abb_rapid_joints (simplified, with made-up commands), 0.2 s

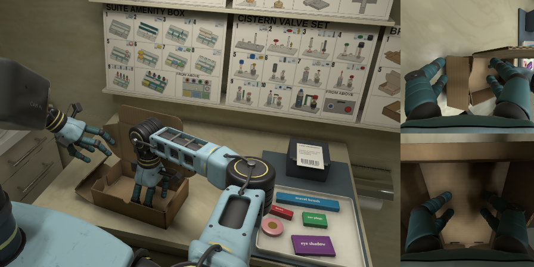R joints 86 15 -92 80 -93 86 75, 491 -12 17, 0 0 -100, -99 16 0, 52, tips 19 -34 131, 19 34 131, -19 34 131, -19 -34 131. L joints 108 58 -114 99 -65 44 -61, 558 173 105, 34 -53 -78, -13 -84 52, 77, tips 19 47 131, 19 -46 131, -19 -46 131, -19 46 131. Torso joints 653. Base. Camera -146 -289 690, 82 18 -55, 24 -97 2
T_ROB_R: MoveAbsJ [85.8,14.7,-92.2,80.3,-93.4,86.0,74.8], v10, fine, tool0;
T_ROB_R: g_MoveTo 52.3;
T_ROB_R: Set_thumb [18.5,-34.3,130.9];
T_ROB_R: Set_index [18.6,34.3,131.1];
T_ROB_R: Set_middle [-18.6,34.0,131.1];
T_ROB_R: Set_ring [-18.6,-34.3,131.0];
T_ROB_L: MoveAbsJ [108.3,58.2,-113.7,99.5,-64.6,44.4,-61.5], v10, fine, tool0;
T_ROB_L: g_MoveTo 77.3;
T_ROB_L: Set_thumb [18.9,47.2,131.0];
T_ROB_L: Set_index [18.6,-46.3,131.3];
T_ROB_L: Set_middle [-18.6,-46.4,131.4];
T_ROB_L: Set_ring [-18.6,46.3,131.5];
Set_torso [652.8];
Set_base [0.0,0.0,0.0];

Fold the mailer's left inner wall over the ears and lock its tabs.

T_ROB_R: MoveAbsJ [85.1,14.7,-92.8,80.2,-94.2,85.0,74.8], v20, fine, tool0;
T_ROB_R: g_MoveTo 55.5;
T_ROB_R: Set_thumb [17.8,-34.2,130.9];
T_ROB_R: Set_index [18.6,37.3,132.1];
T_ROB_R: Set_middle [-18.6,31.3,131.3];
T_ROB_R: Set_ring [-18.6,-35.8,131.3];
T_ROB_L: MoveAbsJ [95.0,61.4,-105.8,89.9,-42.4,46.1,-83.8], v300, fine, tool0;
T_ROB_L: g_MoveTo 83.2;
T_ROB_L: Set_thumb [18.8,49.8,130.9];
T_ROB_L: Set_index [18.6,-49.7,131.3];
T_ROB_L: Set_middle [-18.6,-49.7,131.4];
T_ROB_L: Set_ring [-18.6,49.4,131.4];
Set_torso [651.1];
Set_base [-0.1,-0.1,0.0];
